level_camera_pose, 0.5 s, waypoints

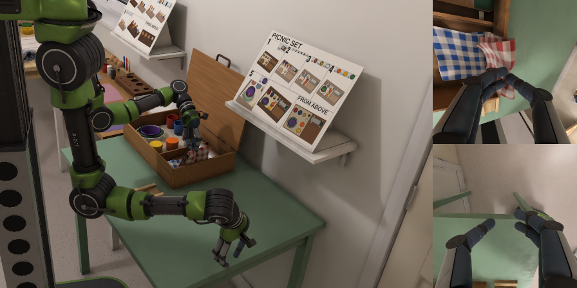R 122 905 928, 0 100 1, -75 1 -67, 32, tips 0 -25 145, 12 24 147, -12 24 146. L -8 866 1481, 21 93 -30, 53 -37 -76, 0, tips 0 10 145, 12 -4 147, -12 -3 146. Base. Camera 1027, 4 49 87, 100 -9 0
R530726482500600501425501433032t500500500i500500500m500500500 L498717620521593470553463424000t500500500i500500500m500500500 B500500500

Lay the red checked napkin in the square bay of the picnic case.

R530726482500600501425501433033t500499500 L485735638509599487556484419000t500485493i500513494m500512494
